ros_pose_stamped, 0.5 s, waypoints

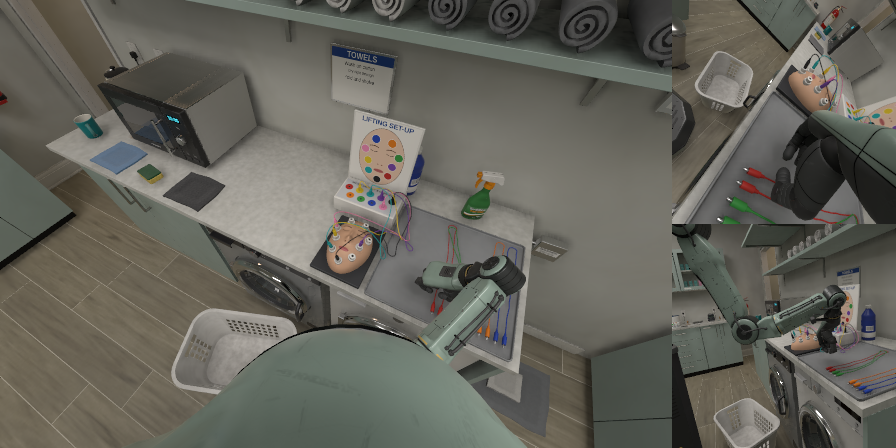R 478 -258 71, 6 -21 -98, 48 87 -15, 5, tips 22 39 129, 24 73 130, 8 52 90, -13 48 80. Base. Camera 104 7 871, 60 7 -80, 11 -99 0
pose: {position: {x: 0.4782, y: -0.2578, z: 0.0712}, orientation: {x: 0.241, y: 0.964, z: -0.093, w: 0.056}}
gripper: {position: 0.0047}
thumb: {thumb_x: 0.0219, thumb_y: 0.0390, thumb_z: 0.1286}
index: {index_x: 0.0238, index_y: 0.0735, index_z: 0.1303}
middle: {middle_x: 0.0081, middle_y: 0.0522, middle_z: 0.0897}
ring: {ring_x: -0.0133, ring_y: 0.0481, ring_z: 0.0797}
base: {forward: 0.0000, left: 0.0000, turn_left: 0.000}

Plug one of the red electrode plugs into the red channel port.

pose: {position: {x: 0.4752, y: -0.2732, z: 0.0561}, orientation: {x: 0.261, y: 0.960, z: -0.098, w: 0.036}}
thumb: {thumb_x: 0.0218, thumb_y: 0.0391, thumb_z: 0.1286}
index: {index_x: 0.0237, index_y: 0.0740, index_z: 0.1302}
middle: {middle_x: 0.0081, middle_y: 0.0529, middle_z: 0.0897}
ring: {ring_x: -0.0134, ring_y: 0.0481, ring_z: 0.0798}
